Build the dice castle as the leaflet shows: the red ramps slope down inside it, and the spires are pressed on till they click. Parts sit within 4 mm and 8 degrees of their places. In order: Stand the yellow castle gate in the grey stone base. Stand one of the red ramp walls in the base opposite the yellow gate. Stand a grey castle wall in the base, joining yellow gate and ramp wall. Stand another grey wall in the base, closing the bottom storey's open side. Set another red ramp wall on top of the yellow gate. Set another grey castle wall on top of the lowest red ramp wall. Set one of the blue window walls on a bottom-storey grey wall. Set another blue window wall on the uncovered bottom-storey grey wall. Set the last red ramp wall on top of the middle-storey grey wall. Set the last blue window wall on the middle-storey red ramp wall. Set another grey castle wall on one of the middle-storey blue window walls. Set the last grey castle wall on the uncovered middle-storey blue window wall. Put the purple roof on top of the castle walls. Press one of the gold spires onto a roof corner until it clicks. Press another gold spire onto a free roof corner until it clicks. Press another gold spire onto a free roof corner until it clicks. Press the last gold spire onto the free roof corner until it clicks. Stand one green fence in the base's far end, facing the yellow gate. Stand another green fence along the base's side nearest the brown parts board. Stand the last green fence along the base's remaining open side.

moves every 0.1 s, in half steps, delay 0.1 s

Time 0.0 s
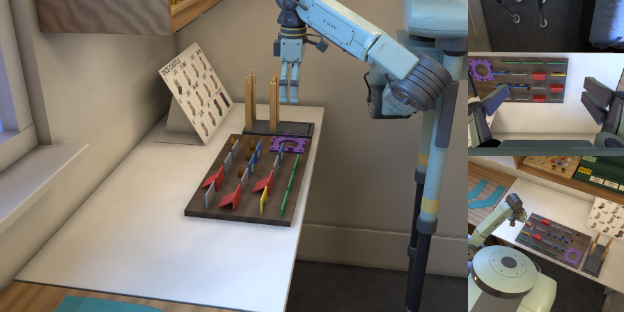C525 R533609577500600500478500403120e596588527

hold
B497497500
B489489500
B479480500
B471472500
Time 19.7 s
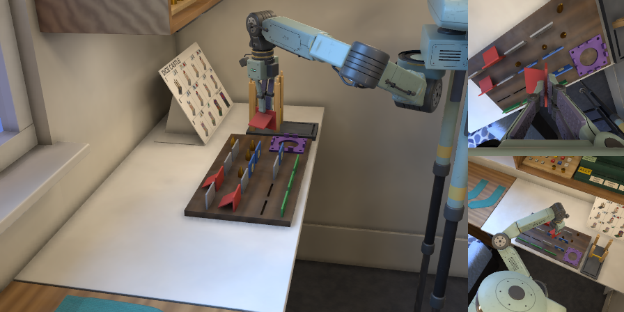C525 R518636633502600498564500577004e572588565

R496456583500434500500e455488561
R496458583500434500500e465480563
R495456586500434500500e463484568
R495460586500436500500e466488569
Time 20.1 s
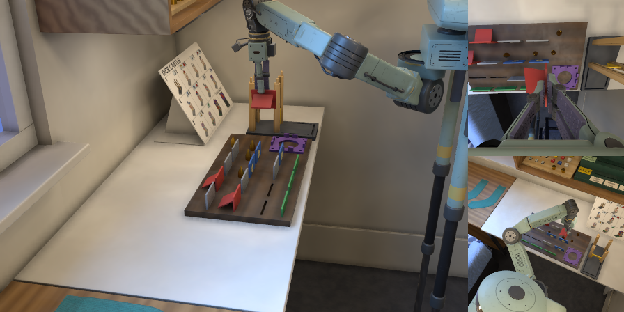C525 R517627651504600499521500598004e563585578

R493462587502434499500e465494572
R494466584502434499500e473490570
R494472584502434499500e474494572
R496478583500434500500e476498571
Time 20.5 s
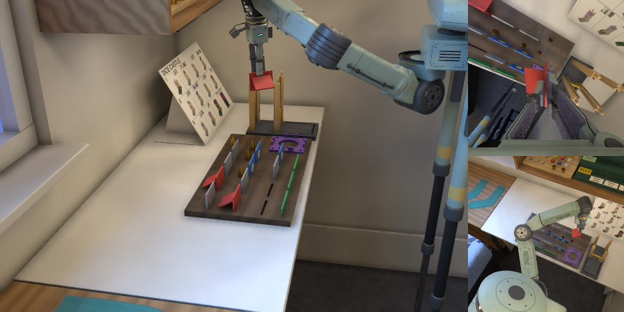C525 R516618670505600501473500596004e556582594

R494486584500434500500
R494492584502436499500e485498571
R494498584503436501500e484508569
R494506584503434501500e487506567
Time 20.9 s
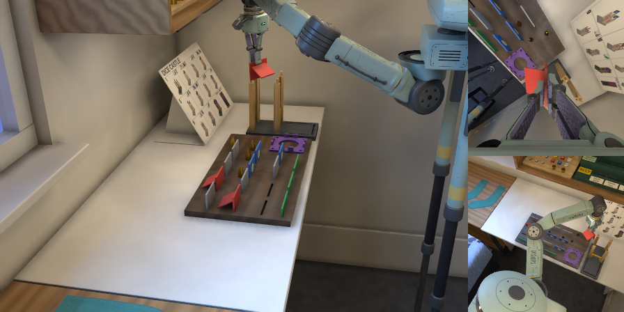C525 R515615688505600504431501573004e552581610

R495508581502436499500
R496508574502442499500
R495510561501452502500
R497508533501472502500
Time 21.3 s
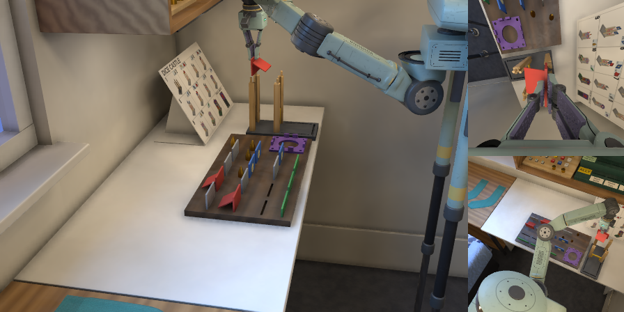C525 R514616705503600506406501534004e551582624

hold
hold
hold
R500518500
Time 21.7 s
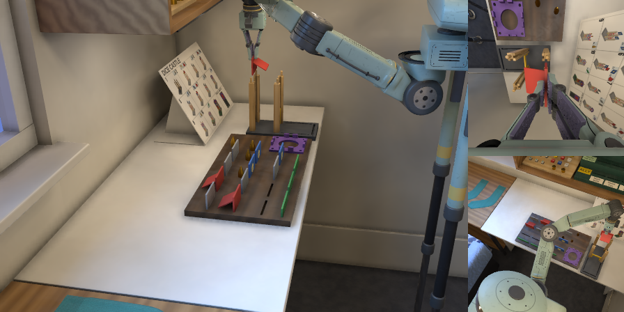C525 R513617709501600507403500522004e551582628

R499536498
R498538496
R500528496
R502518499494500501500
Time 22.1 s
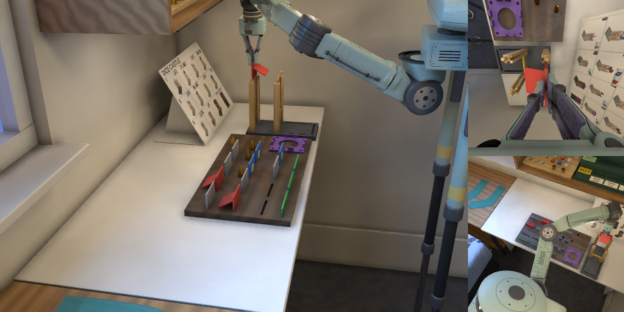C525 R513623709501600507403500523004e550584626

R501510506488500502500
R501506506488500504500
hold
hold
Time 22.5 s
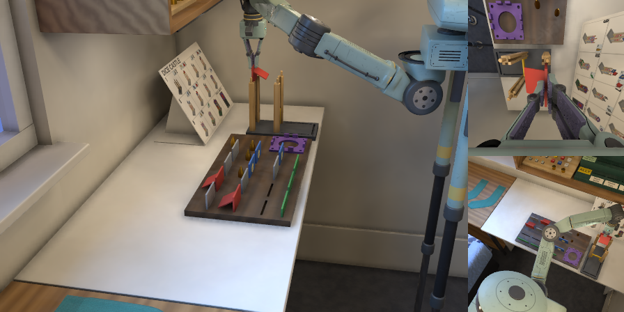C525 R513625710500600500403500523004e550584629

hold
R500520500
R500542500
R500566500
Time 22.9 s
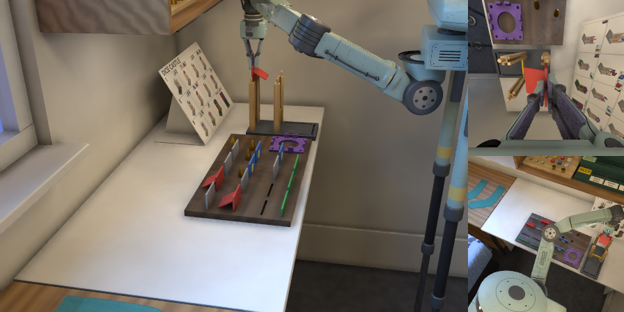C525 R513627710499600500403499523004e550584629

R500580500
R500590500
R500588500
R500588500
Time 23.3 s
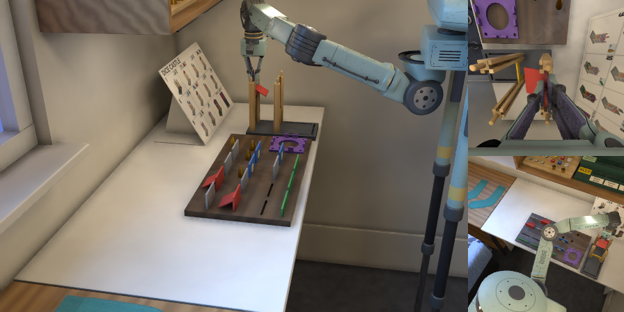C525 R513643710500600500403500523004e547590626

R500586500
R500572500
R500552500
R500526500
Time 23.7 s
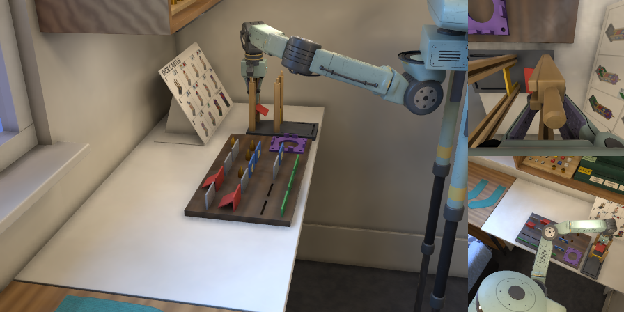C525 R513661710500600500403500523004e544598625

hold
R500500500
hold
R500500500
hold
